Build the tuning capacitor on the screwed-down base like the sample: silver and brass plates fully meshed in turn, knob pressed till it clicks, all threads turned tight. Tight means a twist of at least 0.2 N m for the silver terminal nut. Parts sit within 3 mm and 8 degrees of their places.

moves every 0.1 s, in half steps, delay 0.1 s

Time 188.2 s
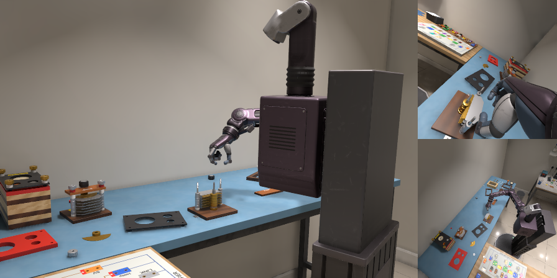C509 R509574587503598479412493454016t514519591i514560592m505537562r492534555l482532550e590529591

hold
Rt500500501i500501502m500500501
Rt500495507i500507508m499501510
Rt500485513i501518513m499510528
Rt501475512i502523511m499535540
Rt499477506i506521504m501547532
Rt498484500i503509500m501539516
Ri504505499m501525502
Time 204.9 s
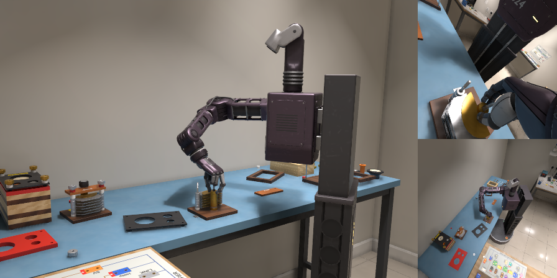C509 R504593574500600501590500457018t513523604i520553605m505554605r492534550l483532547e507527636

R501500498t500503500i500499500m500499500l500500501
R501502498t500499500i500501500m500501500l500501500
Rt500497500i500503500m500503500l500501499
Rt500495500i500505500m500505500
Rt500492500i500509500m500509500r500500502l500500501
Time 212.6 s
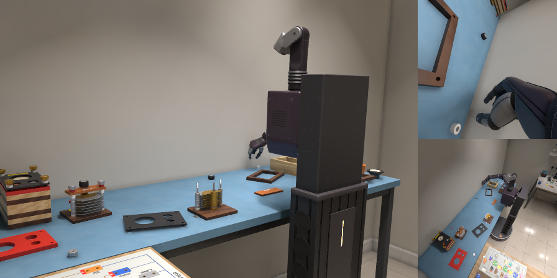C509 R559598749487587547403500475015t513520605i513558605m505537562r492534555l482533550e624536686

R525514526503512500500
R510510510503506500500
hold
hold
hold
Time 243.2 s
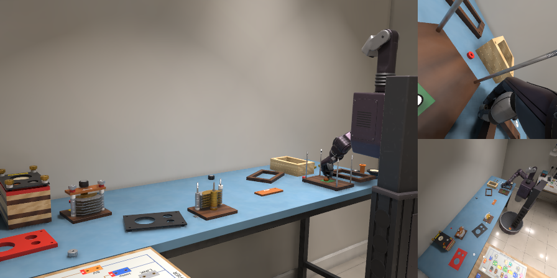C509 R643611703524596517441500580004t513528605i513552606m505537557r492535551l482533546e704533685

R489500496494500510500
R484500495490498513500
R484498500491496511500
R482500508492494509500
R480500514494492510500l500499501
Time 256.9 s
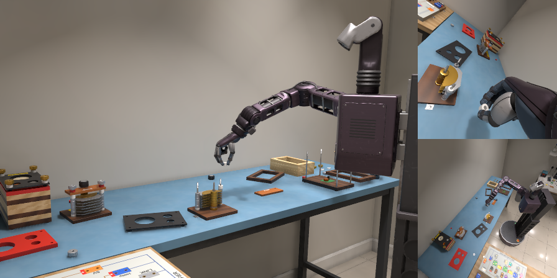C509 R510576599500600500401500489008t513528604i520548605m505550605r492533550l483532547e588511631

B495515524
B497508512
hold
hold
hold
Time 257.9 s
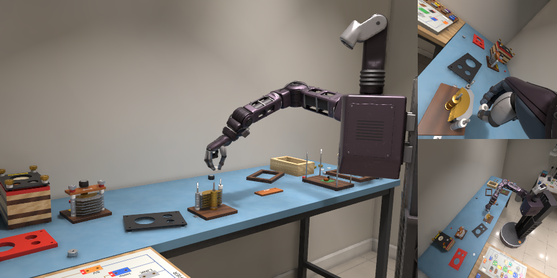C509 R503576585500600500403500475008t513528604i520548605m505550605r492533550l483532547e579511623

R441504433502432499500
R444506430500432500500
R457508439501442502500
R475514459501462502500
R488518476501478502500
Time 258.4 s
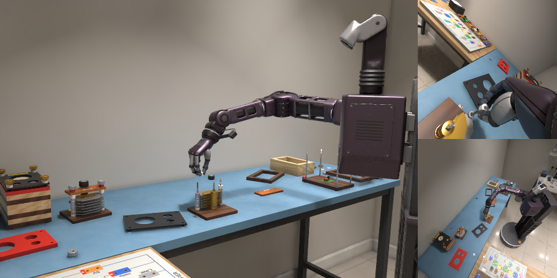C509 R490578569500600501430501429008t513528604i520548605m505550605r492533550l483532547e565523611

R497514488
R501506496
hold
hold
R502500508498500501500
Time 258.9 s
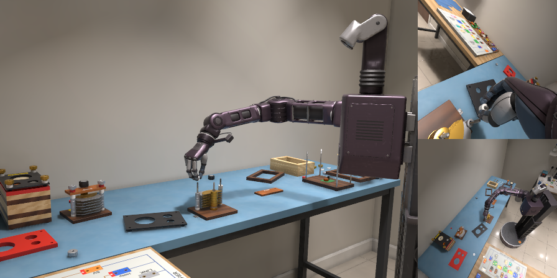C509 R489580568500600500434500425008t513528604i520548605m505550605r492533550l483532547e564525610

R503504520
R501508520498500499500
R502510514498500499500
R501516504
R502520499
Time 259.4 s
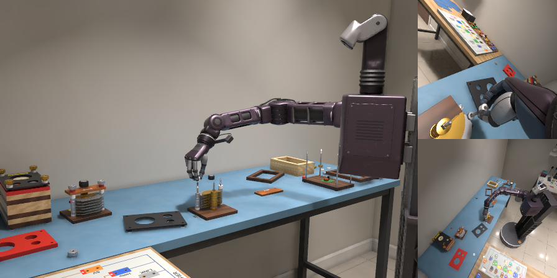C509 R489582572500600498434499425008t513528604i520548605m505550605r492533550l483532547e565528611

R501528498
R501534498
R499536498e498516494
R501532498e497514495
R501520498e497508497
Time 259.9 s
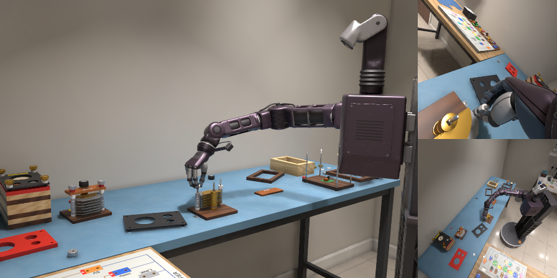C509 R489590572501600498434499425008t513528604i520548605m505550605r492533550l483532547e564533610

hold
hold
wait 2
Rt501510497i499495498m500495498l500499501
Rt500503499i500498499m500498499l500500501
R501500498t500499500i500501500m500501500l500501500
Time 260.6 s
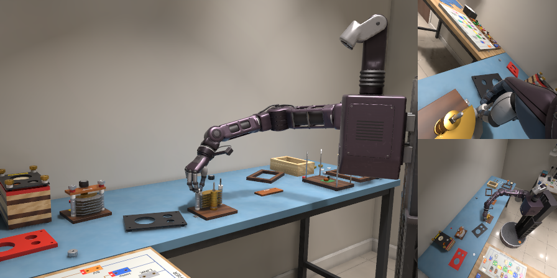C509 R489592572500600498434499425009t513528604i520548605m505550605r492533550l483531548e564533610

Rt500497500i500503500m500503500l500501500
Rt500495500i500505500m500505500
Rt500491500i500512500m500510500r500500502l500500501
Rt500494500i500510500m500508500r500500503
Ri500506500r500500503l500501502
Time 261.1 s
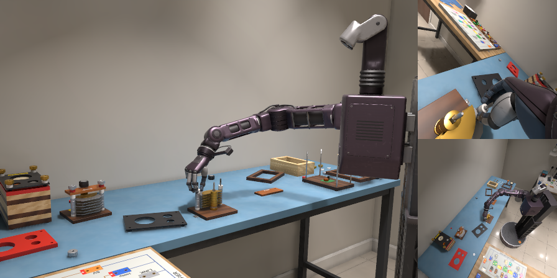C509 R490592572500600498434499425024t513520604i520557605m506557605r492534551l482532548e564533610

Rr499501503
Rr499500503
Rr500500502l500500501
hold
Rr500500501
R499496498
R499492498
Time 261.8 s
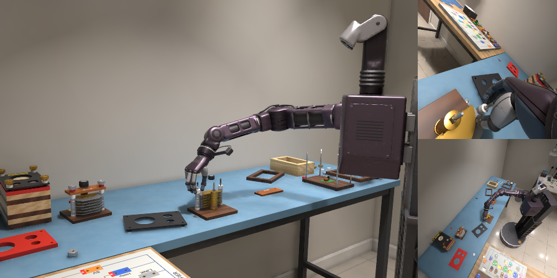C509 R490592572500600498434499425029t513519604i520560605m506560605r492534555l482532550e564533610

R501472498
R501452498
R503438503500504500500
R506440513500508500500
R511456534500518500500
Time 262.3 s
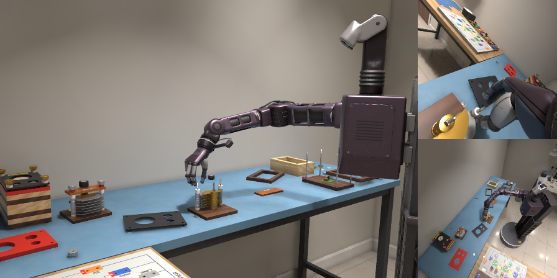C509 R490582573500600498433499426029t513519604i520560605m506560605r491534556l482532550e566527613

R519480555500530500500e539468537
R527508580502544499500
R536526596502554499500
R546536602500560500500
R549538601500560500500
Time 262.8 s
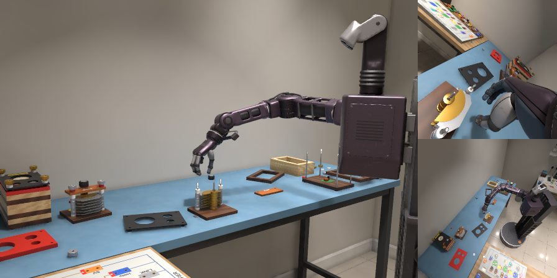C509 R496582592500600499411499454029t513519604i520560605m506560605r491534556l482532550e579521624

R552536596500560500500e559482534
R553534590502558499500
R545526567502546499500
R535520547502532499500
R518510522500518500500
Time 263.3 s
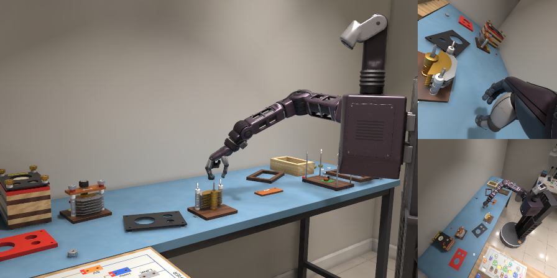C509 R509591615499600500400499500029t513519604i520560605m506560605r491534556l482532550e592520631

R506504507
hold
hold
B500500499
B498504490
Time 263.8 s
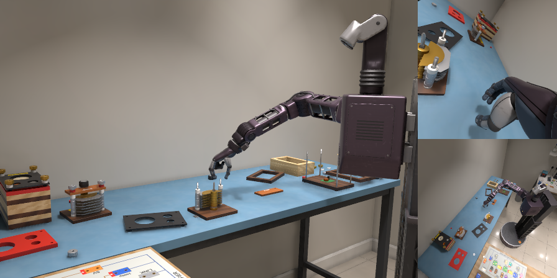C509 R510592617499600499400499506029t513519604i520560605m506560605r491534556l482532550e593520632

B495512473
B491520455
R502494491 B489525443
B488527439
B489525443
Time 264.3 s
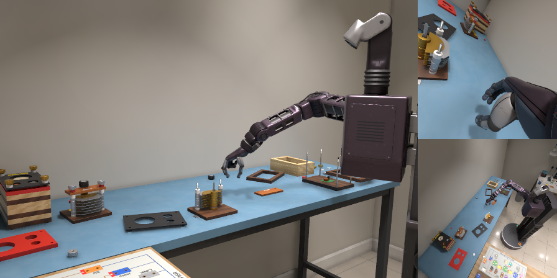C509 R528591622499600500402499522029t513519604i520560605m506560605r491534556l482532550e611520624

B491521453
B495513471
hold
hold
hold
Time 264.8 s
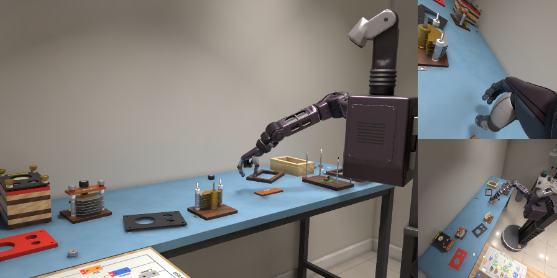C509 R538592625499600500405499531029t513519604i520560605m506560605r491534556l482532550e622520618

hold
hold
hold
hold
hold
R521504513500514500500t500491500i500509500m500509500
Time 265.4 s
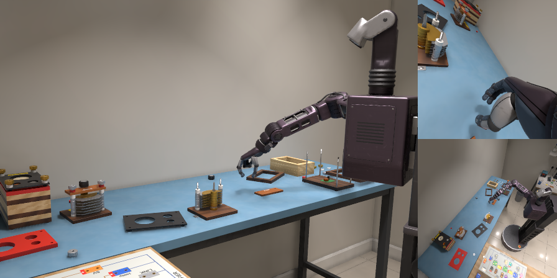C509 R538592625499600500405499531029t513519604i520560605m506560605r491534556l482532550e621520618

R545510530500530500500t500484500i500516500m500515500
R572516546500548500500i500514500
R592518556502560499500t500491500
R594522552502560499500
R582520543500552500500e551514501
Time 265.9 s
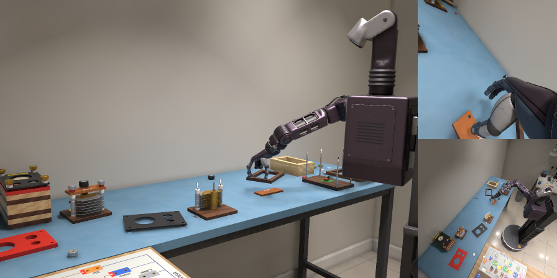C509 R554596636499600500423499564059t513503604i520575605m506575605r491534556l482532550e636525619

R556522526499536498500e529508498
R533522514501522497500e515506498
R514514504
hold
R499500498500500500500
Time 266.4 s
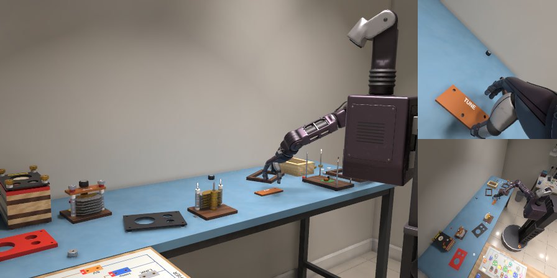C509 R565600641500600500440500580060t513503604i520575605m506575605r491534556l482532550e640526619

R499498498
R498500497
R492514491
R484530484
R483536482
R484536484
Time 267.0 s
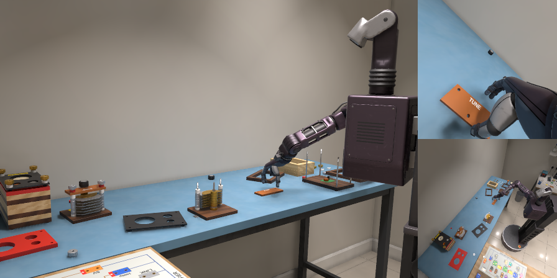C509 R562606639500600500440500580060t513503604i520575605m506575605r491534556l482532550e636529619

R491532489
R497526495500502500500
R501514497
hold
R501500497
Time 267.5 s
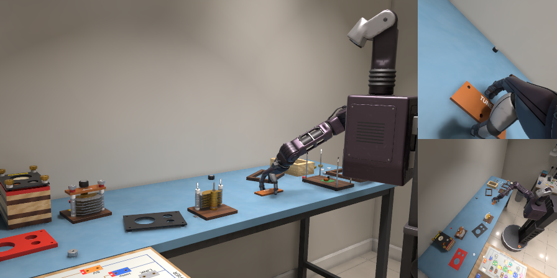C509 R561611638500600500440500580060t513503604i520575605m506575605r491534556l482532550e634532619

hold
Rt500506500i500495500m500495501
hold
Ri500495500m500495500
Rt500505500i500495500m500495500
Rt500505500i500495500m500495500
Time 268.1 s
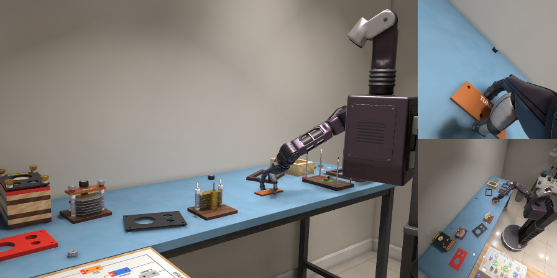C509 R561611638500600500440500580049t513509604i520570605m506571605r491534556l482532550e634532619

Ri500495500m500495500
Rt500504500i500495500m500495500
Rt500499500i500501500m500495500
Ri500501500m500495500
Rt500503500i500498500m500499500
Rt500510499i499495499m500498499r500500498l500501498
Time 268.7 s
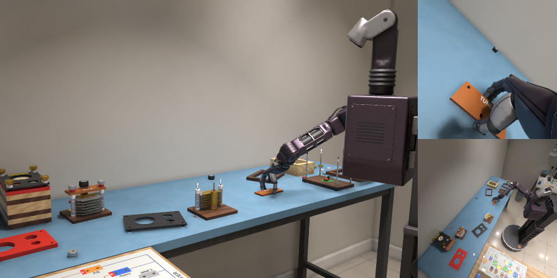C509 R561611638500600500440500580045t513509605i520567605m506566605r491534556l482532550e634532619

Rt501516498i499493499m500496499l501500498
Rm500495499r500500497
Rt501515498i500493499m499493499l501500498
Ri500492499r500500498
Rr500500498l500500498
Rr500500498l500500498
Rr500500498l501499501
Rm500495499l501499501
hold
Rl501499501
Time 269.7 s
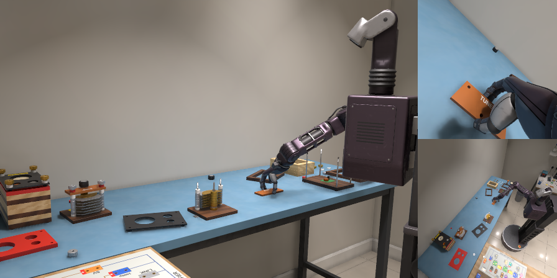C509 R561611638500600500440500580041t513512604i520566605m505566605r492533550l483531548e634532619

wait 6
R499488498
R496474498
R486458492e497474502
R470452483
R442446466
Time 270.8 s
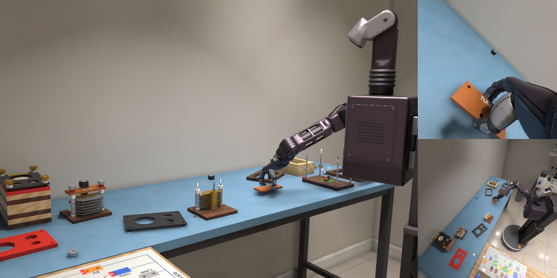C509 R558604636500600500440500580041t513512604i520566605m505566605r492533550l483531548e633528619

R420446451
R409446441
R408444435e419474486
R409442428e413472480
R413442423e415474475
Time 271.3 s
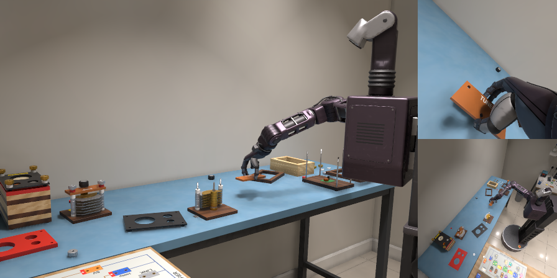C509 R536590622500600500440500580041t513512604i520566605m505566605r492533550l483531548e613523616

R417442418e415470468
R419446415e416468460
R422456406e409462448
R424468403e407460438
R428482398e412466430
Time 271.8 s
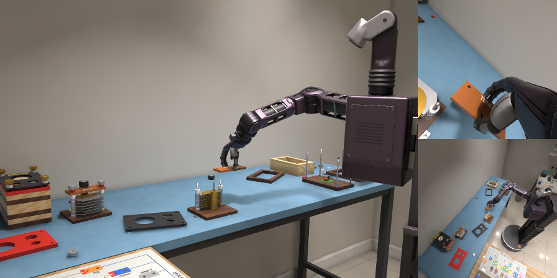C509 R514578599500600500440500580041t513512604i520566605m505566605r492533550l483531548e589513604

R434492395501502502500e417486427
R448500408e434500436
R461506423
R477514451
R490520474
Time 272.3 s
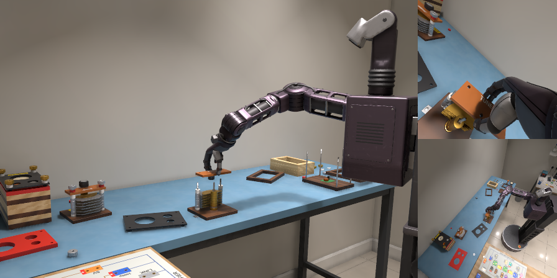C509 R502579578500600500441500581041t513512604i520566605m505566605r492533550l483531548e573513589

R497514490
hold
hold
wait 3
R502498499
hold
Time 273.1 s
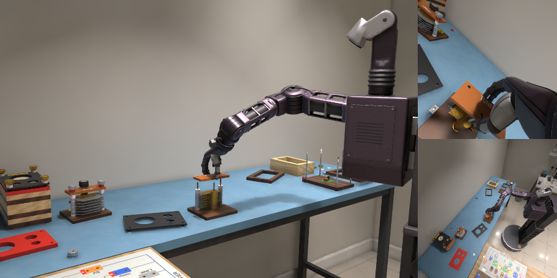C509 R501581577500600500441500581041t513512604i520566605m505566605r492533550l483531548e572515589

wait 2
R501508497499500498500
R502518496
R502524496
R501526497502500499500
R501528497
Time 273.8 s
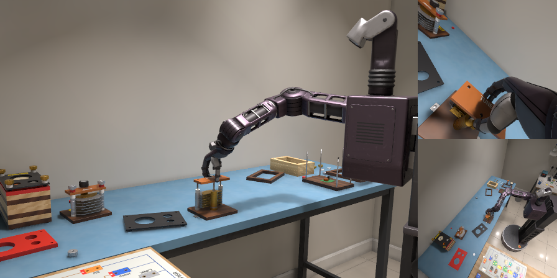C509 R501584577501600500441501581041t513512604i520566605m505566605r492533550l483531548e572518588

R501530497
R501520497
hold
hold
hold
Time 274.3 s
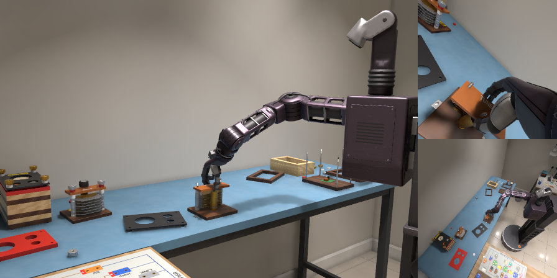C509 R501590577501600500441500581041t513512604i520566605m505566605r492533550l483531548e571521588

hold
Rt500508499i500496499m500497499
R501500497t500501500i500499500m500499500
Rt500498500i500502500m500502500
Rt500496500i500504500m500504500
Rt500492500i500508500m500509500r500500501l500500501
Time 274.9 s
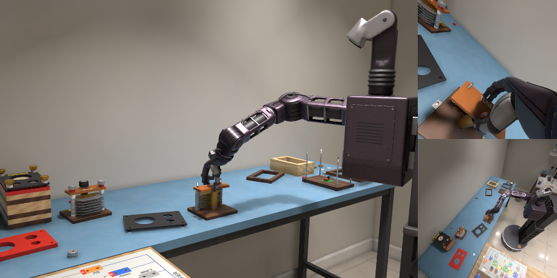C509 R501590577501600500441500581045t513510604i520567605m505568605r492533550l483531548e571521588

R502500499m500507500r500500502
Rt500495500l499501502
Rr500500502
Rr500500502
R501498497i499500500l500501501
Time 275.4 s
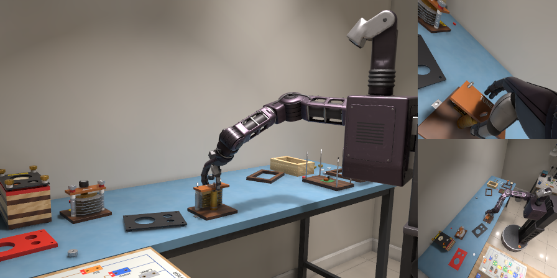C509 R501590577501600500441500581059t513503605i521575605m505575605r492533553l482532549e571521588

R501496497t500501500r500500502
hold
R501482497
R501456497e505468502
R501436497e508456502
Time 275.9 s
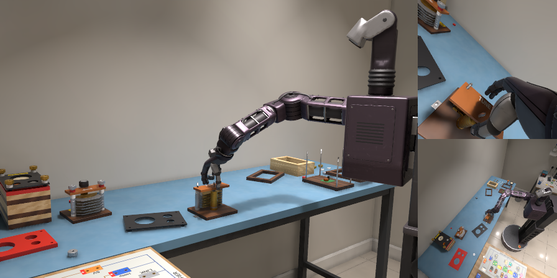C509 R501586577501600500441500581059t513504604i520575605m505575605r492533555l482533550e571518588

R501430497e508446498
R501442497e505450493
R501470497e503468494
R501492497
hold
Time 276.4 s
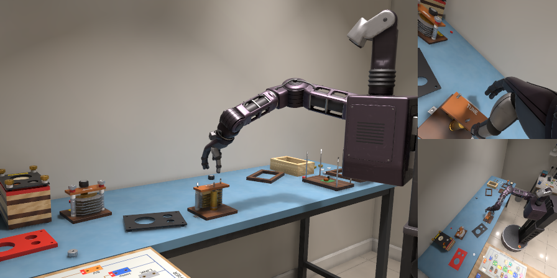C509 R501574577501600500441500581059t513504604i520575605m505575605r492533555l482533550e573508587

hold
B502500501
B507501503
B515503505
B525505508
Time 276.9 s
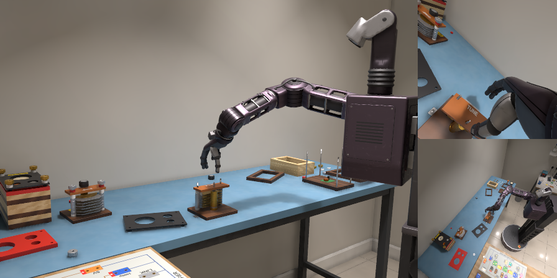C509 R499574577501600500441500580059t513504604i520575605m505575605r492533555l482533550e569508588

B534507511
B541509514
B547510516
B552511518
B558513520
